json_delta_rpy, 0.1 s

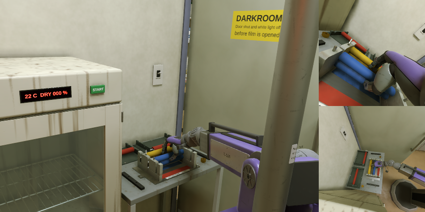R 740 -101 67, 33 10 -94, 92 18 34, 39, tips 15 20 122, 23 75 123, 6 72 123, -8 29 70, -17 31 62. Base. Camera -314 550 652, 84 -47 -26, -48 -88 5

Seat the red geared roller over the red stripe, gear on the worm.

{"arm": {"position": {"x": -2.0, "y": -0.7, "z": 7.1}, "grip": 0.40, "thumb": {"thumb_x": 0.0, "thumb_y": 1.1, "thumb_z": 0.0}}}
